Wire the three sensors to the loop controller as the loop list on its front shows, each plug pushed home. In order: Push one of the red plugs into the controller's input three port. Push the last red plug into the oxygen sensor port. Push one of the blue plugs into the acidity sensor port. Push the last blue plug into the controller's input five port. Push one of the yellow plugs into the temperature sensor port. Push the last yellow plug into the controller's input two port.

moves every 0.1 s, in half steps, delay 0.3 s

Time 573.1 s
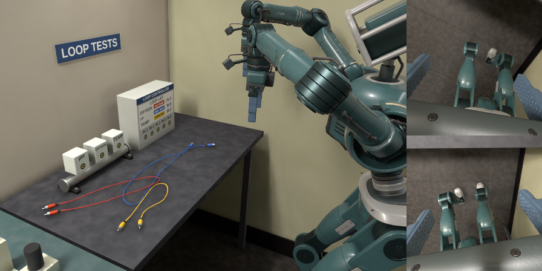C525 R541582568501600500528500596110e607539602 L537591486500600501526499597110e557550415

hold
B503500498
B511501493
B523502485
B534502478
B544503471
B552503466
B559503461
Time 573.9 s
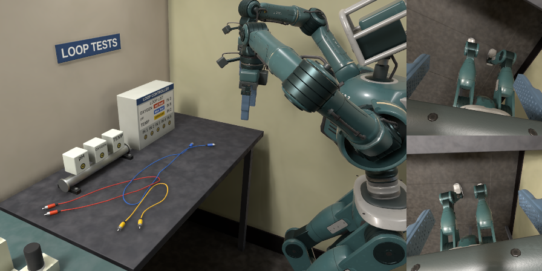C525 R535581574500600500531500595110e602539605 L528591492500600501530499595110e545550421

B562503459
B565503457
B566503456
B565503457
B562503459
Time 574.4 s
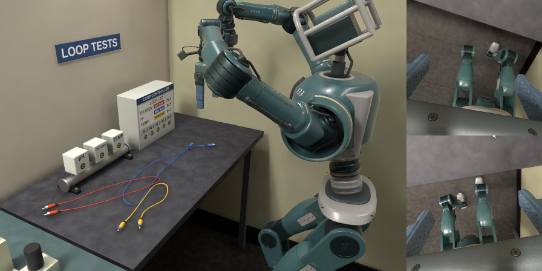C525 R516582596501600500545500589110e587539617 L497591517500600501544499590110e504550443

B555503463
B548503468
B540503474
B530502480
B519501487
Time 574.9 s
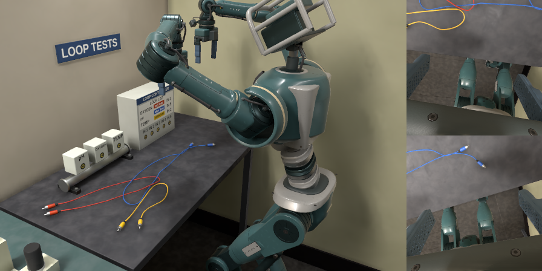C525 R501582622501600500558500582110e574539632 L470591546501600500556499583110e466550472

B508500494
hold
hold
hold
hold
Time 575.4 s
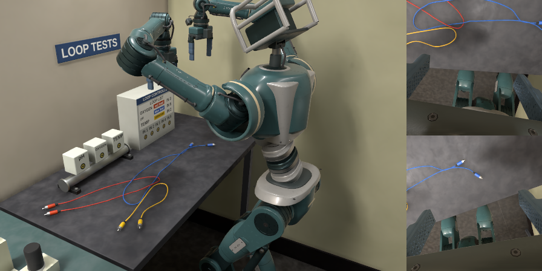C525 R497582630501600500561500579110e571539636 L463591555501600500560499580110e456550482

R496500526 L487510494500496503460
R492500552 L475518483500490503460
R488500575 L469522481502488504460
R488500585 L465526480502488504460
R491500572 L447540470503482505460
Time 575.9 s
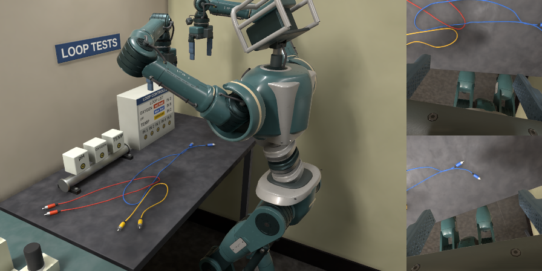C525 R497581635501600500561500579110e570541637 L461593553499600501557500582099e455551480

R494500550 L427552456505474507460
R496500523 L420556449505470510460e498538445
L419558450505470510467e502534449
L420556452504472511500
L419558450502472510500
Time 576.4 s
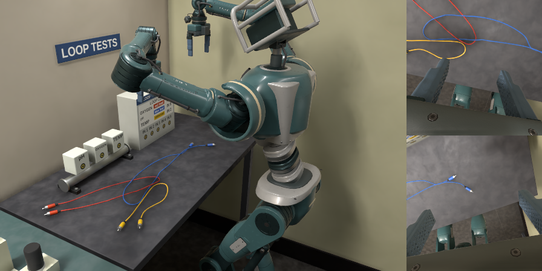C525 R495582651501600499561500579110e567545640 L445604544493600503540500592054e453559468

L419558450502470510500
L419558450501470511500
L418558448501470511500
L420558449501470511500e504524477
L419556450501472511500
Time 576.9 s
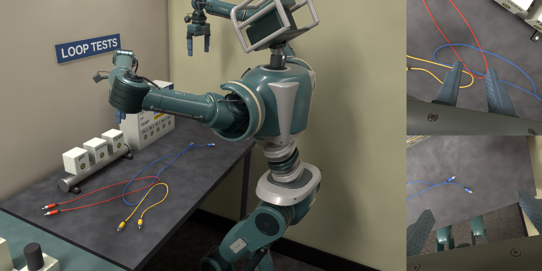C525 R495582651501600500561500579110e567545640 L423620530483599502513500599030e454570458

L419556450499472513500
L420558449498470511500
L420558449499470510500
L420558449499472510500
L421558450498472511500
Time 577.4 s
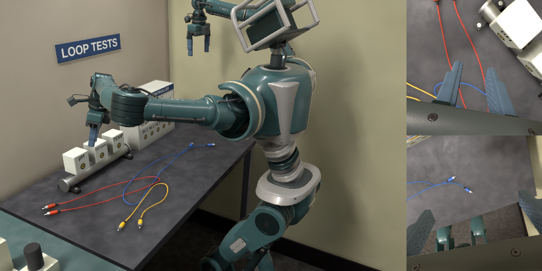C525 R495582651501600500561500579110e567544640 L401636516474596496485500599030e453577455

L424564453495470512500
L430570455495470512500
L444580464496470510500
L455586472496472510500e479544540
L472576484496478507500e485546532
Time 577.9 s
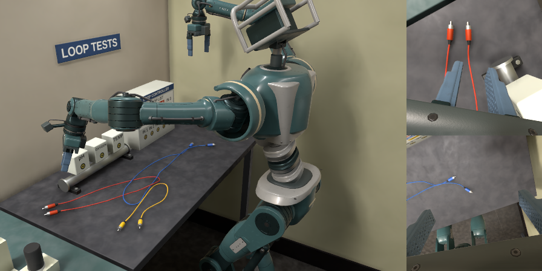C525 R495582651501600500561500579110e567544640 L380653502467593484458501591030e449582461

L484556491498484506500
L493528499
L499508502502498501500
hold
hold
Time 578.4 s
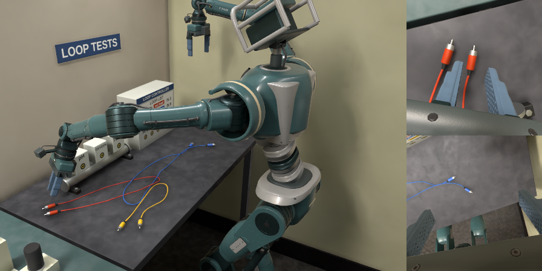C525 R495582651501600500561500579110e567544640 L373670497465591475442500582030e446591469

L494520495500498500491
L491538489
L494546489498498499500
L495540493
L498532499
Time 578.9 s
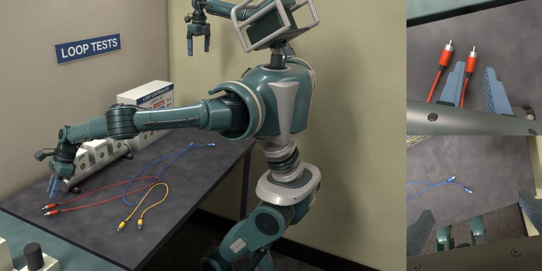C525 R495582651501600500561500579110e567544640 L372674496466591475441500581021e445593470

L500524500
hold
L500504500
hold
L500500500500500500479
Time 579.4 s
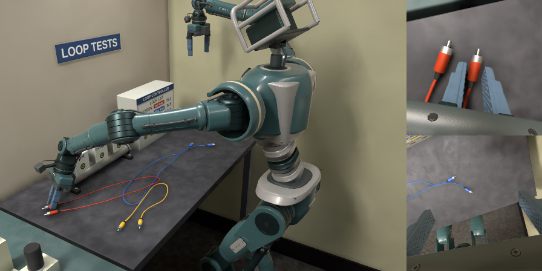C525 R495582651501600500561500579110e567544640 L371682495466591475441500581021e445597473

hold
hold
hold
hold
hold
hold
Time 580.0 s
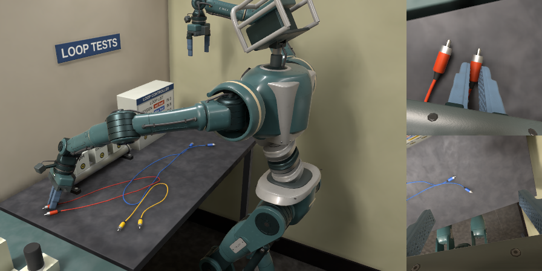C525 R495582651501600500561500579110e567544640 L371682496466591475441500581012e445597473

hold
L521488494500504500500
L546478490500508500500
L574480482500514500500
L593492485501518498500
L598496503501520498500e539498425
L594496532501522498500
L581496560500522500500
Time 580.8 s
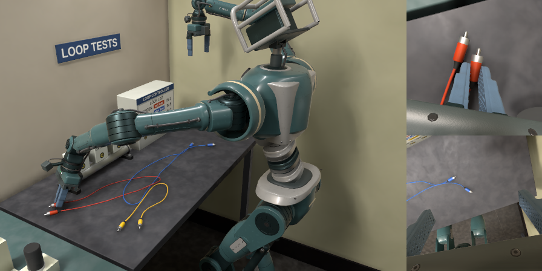C525 R495582651501600500561500579110e567544640 L383679493464591478448500585012e450592457

L567494582500522500500
L558494592500520497500
L552494596500518497500
L549494596500520500500
L551496597500520500500e473494559
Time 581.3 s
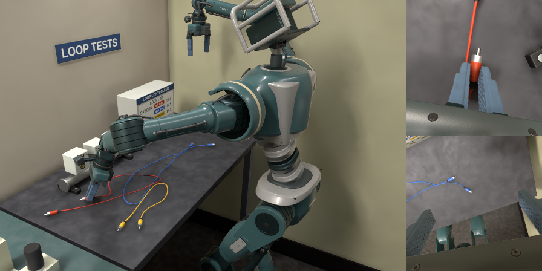C525 R495582651501600500561500579110e567545640 L405677506461591486466500594012e452593455

L552496596501520498500e475494568
L549494596501518498500e478496571
L549494596501518498500
L549494596500520500500
L551494594500520500500
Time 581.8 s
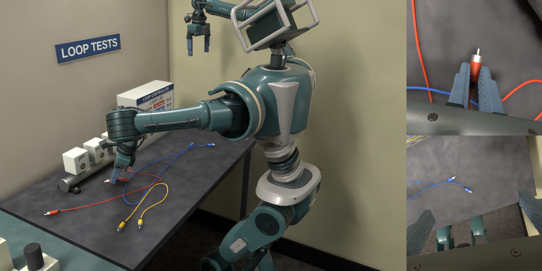C525 R495582651501600500561500579110e567544640 L419676533459591493483500599012e445592472

L551494594501520498500
L549494596501520498500
L549494596500518500500e504500590
L552494596500518500500e509500593
L552492596500520500500e515504587
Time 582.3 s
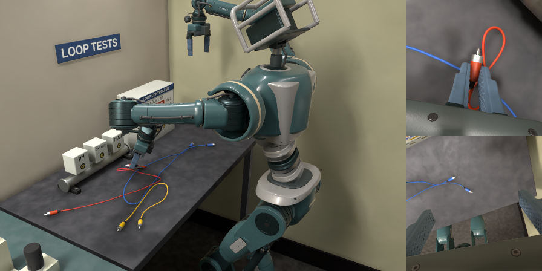C525 R495582651501600500561500579110e567544640 L432674559459591501501500600012e442593493

L549494596501520498500e519504582
L551496594501520498500
L551494594500520500500
L552492596500520500500
R500500500 L549492596501520498500
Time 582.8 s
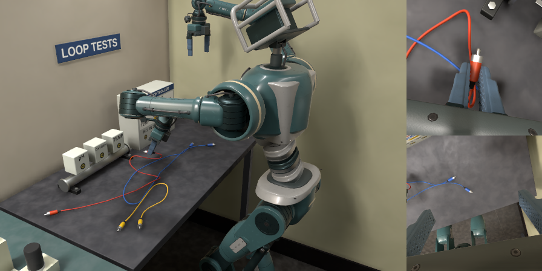C525 R495582651501600500561499579110e567545639 L446673585460592507519500598012e447594517

L551492597501520498500
L549494596500518500500
L544496596502518501500
L524498592503518500500
L497500582501514498500
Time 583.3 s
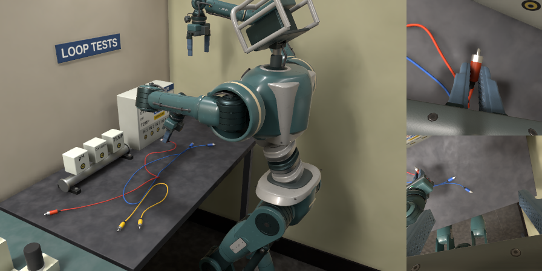C525 R495582651501600500561500579110e567545639 L460671611463592514537500593012e459596538

L473506559500508500500
L463508534
L473506513
L489502504
hold
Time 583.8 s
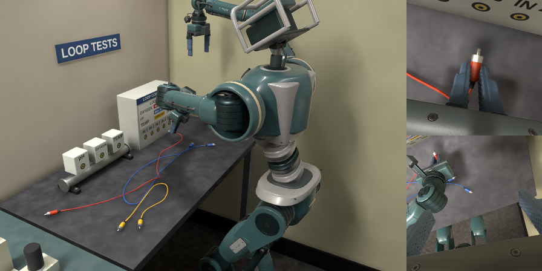C525 R495582651501600500561500579110e567545639 L461671631465592518548500588012e471601550

hold
L484496497
L471492496498500499500
L470494501
L480498504
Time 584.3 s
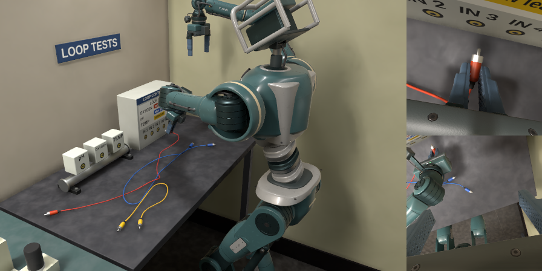C525 R495582651501600500561500579110e567545639 L459672632465592519548500588012e470601550

L490500505
L493498505
hold
hold
hold
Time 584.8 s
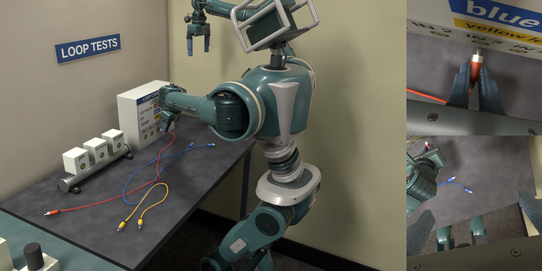C525 R495582651501600500561500579110e567545639 L453671633466592518548500588012e471601551

L497500500
L496500502
L495502503
L495500503
L490500505
L486498507502500501500
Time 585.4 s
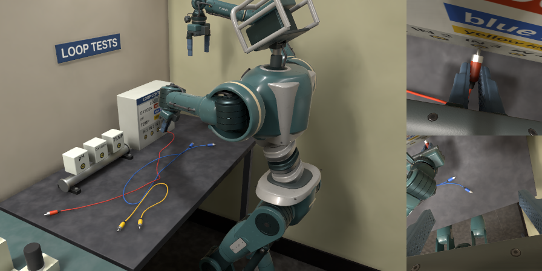C525 R495582651501600500561500579110e567545639 L452671633466592518548500588012e471602551

L483498507503500503500
L480496511503500505500
L475494513505500507500
L471494515506500508500
L470492516508502509500
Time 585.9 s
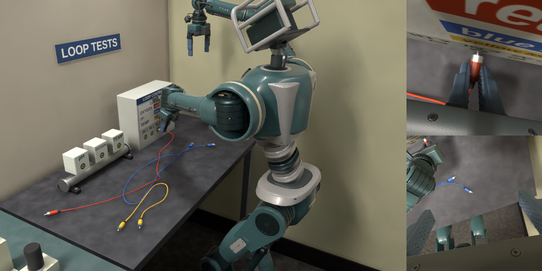C525 R495581651501600500561500579110e567545639 L451671634467592518548500588012e473602552

L470492516506502511500
L467492516
hold
hold
L477492512506502505500
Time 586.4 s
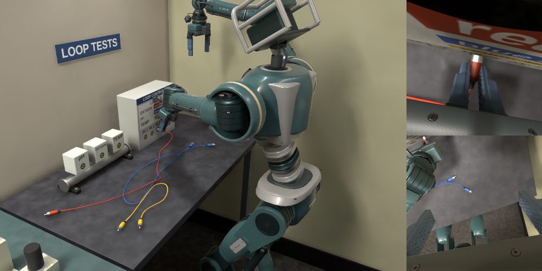C525 R495581650501600500561500579110e567545639 L449671635465592518547501588012e474603553

L486494507505502504500
L495496503503502503500
L501498498503502500500
L503498500501502498500
hold
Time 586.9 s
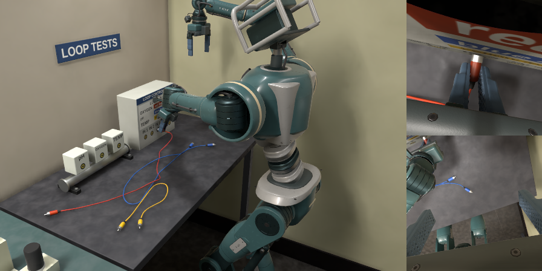C525 R495582651501600500561500579110e567545639 L449671635465592518547501588012e473602552

L503498500
hold
L503498500500500500518
hold
hold
hold
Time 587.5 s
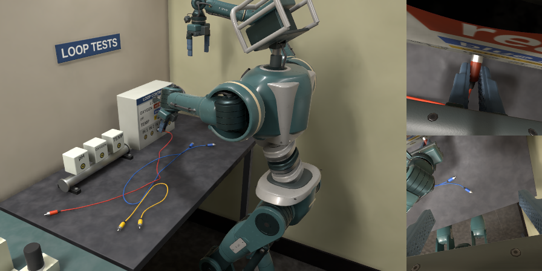C525 R495582651501600500561500579110e567545639 L449671634466592519548500588012e472602552

L500498497
L507480485
L515464471500496500500
L514466441500490500500
L512480413500486500500
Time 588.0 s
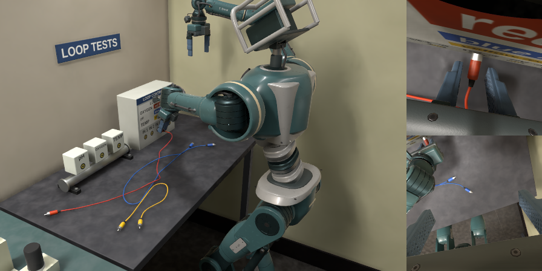C525 R495582651501600500561500579110e567545639 L450670634466592519548500588030e470601550

L505494396500484500500
L499502391500482500500
L489506390498480499500
L481506391498480499500
L470506394499482502500
